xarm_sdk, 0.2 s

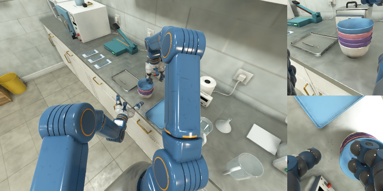R 416 -507 188, -17 -1 -99, 62 77 -12, 38, tips 0 -31 116, 15 29 117, -15 30 117. L 435 -308 122, 57 -82 -12, -82 -56 -7, 115, tips 0 72 116, 15 -71 117, -15 -71 117. Camera 37 -53 719, 48 -44 -76, -68 -73 0
right.set_servo_cartesian([416.4, -506.5, 187.8, -173.2, -7.1, 140.3])
right.set_gripper_position(280)
right.move_thumb(0.0, -30.7, 115.6)
right.move_index(15.4, 29.2, 117.2)
right.move_middle(-14.7, 29.9, 117.0)
left.set_servo_cartesian([435.4, -308.2, 121.5, -150.1, -82.2, -85.3])
left.set_gripper_position(850)
left.move_thumb(0.0, 72.0, 115.5)
left.move_index(15.2, -70.8, 117.5)
left.move_middle(-15.1, -70.7, 117.1)

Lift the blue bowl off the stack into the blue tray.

right.set_servo_cartesian([426.1, -511.3, 185.4, -178.7, -3.6, 134.3])
right.set_gripper_position(281)
right.move_thumb(0.0, -31.0, 115.7)
right.move_index(15.4, 29.3, 117.0)
right.move_middle(-14.7, 30.1, 116.8)
left.set_servo_cartesian([426.2, -352.6, 105.2, -153.1, -82.5, -82.3])
left.set_gripper_position(848)
left.move_thumb(0.0, 72.2, 115.8)
left.move_index(15.2, -70.7, 117.5)
left.move_middle(-15.1, -70.5, 117.0)
